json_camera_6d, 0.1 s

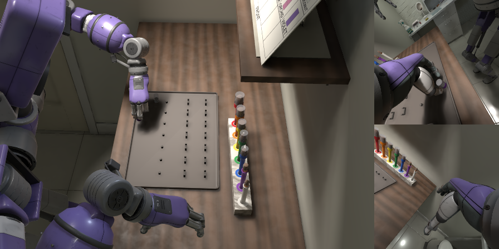R -35 222 849, 1 64 76, 99 -11 8, 96, tips 15 -12 123, 21 106 124, 4 106 125, -13 107 122. L -170 -47 1359, 1 64 77, -8 -76 64, 28, tips 15 -26 125, 23 -69 125, 7 -68 125, -10 -40 66. Base. Camera 1055, -1 -64 -77
{"right": {"position": [-0.035, 0.222, 0.849], "rotation": [-0.139, -0.756, 0.640, 0.990, -0.113, 0.082], "gripper": 0.096, "thumb": [0.015, -0.012, 0.123], "index": [0.021, 0.106, 0.124], "middle": [0.004, 0.106, 0.125], "ring": [-0.013, 0.107, 0.122]}, "left": {"position": [-0.170, -0.047, 1.359], "rotation": [-0.996, 0.072, -0.045, -0.084, -0.764, 0.639], "gripper": 0.028, "thumb": [0.015, -0.026, 0.125], "index": [0.023, -0.069, 0.125], "middle": [0.007, -0.068, 0.125], "ring": [-0.010, -0.040, 0.066]}, "base": [0.000, 0.000, 0.000]}

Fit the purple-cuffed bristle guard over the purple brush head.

{"right": {"position": [-0.035, 0.222, 0.849], "rotation": [-0.139, -0.756, 0.640, 0.990, -0.113, 0.082], "gripper": 0.096, "thumb": [0.015, -0.012, 0.123], "index": [0.021, 0.106, 0.124], "middle": [0.004, 0.106, 0.125], "ring": [-0.013, 0.107, 0.122]}, "left": {"position": [-0.170, -0.040, 1.366], "rotation": [-0.996, 0.073, -0.045, -0.084, -0.764, 0.640], "gripper": 0.020, "thumb": [0.015, -0.031, 0.125], "index": [0.023, -0.065, 0.125], "middle": [0.007, -0.064, 0.125], "ring": [-0.010, -0.040, 0.066]}, "base": [0.000, 0.000, 0.000]}
